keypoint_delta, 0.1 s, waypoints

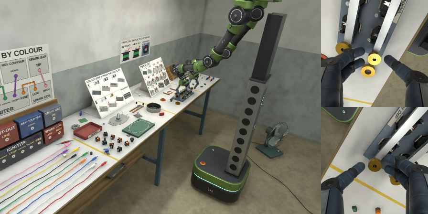R 385 850 2191, 0 100 -1, -97 -1 -23, 35, tips 0 -27 145, 12 26 146, -12 26 147. L 267 849 1992, -1 100 0, 96 1 -28, 36, tips 0 27 146, 12 -26 147, -12 -26 147. Base. Camera 914, 4 45 89, 100 -9 0

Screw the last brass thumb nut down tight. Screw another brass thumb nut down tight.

R499500500497500524509501477t500500500i500499500m500500500 L499500500501500522506501477t500500500i500499500m500500500 B500500500
